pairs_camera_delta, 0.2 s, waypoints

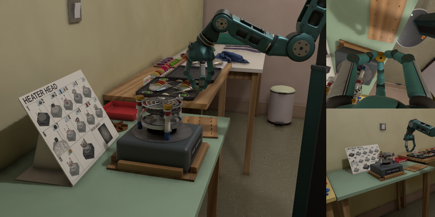R 130 -81 1341, -1 95 30, 90 14 -42, 20, tips 0 -18 153, 16 9 152, -16 9 153. Base. Camera 517, 1 -95 -30

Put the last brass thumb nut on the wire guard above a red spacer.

position x=-43 y=+1 z=-85 rotation rx=-0.1 ry=-11.8 rz=-3.8 grip=-15 thumb thumb_x=+0 thumb_y=+8 thumb_z=-3 index index_x=-10 index_y=-6 index_z=-5 middle middle_x=+10 middle_y=-5 middle_z=-5 | base forward=+1 left=+0 turn_left=-0.1
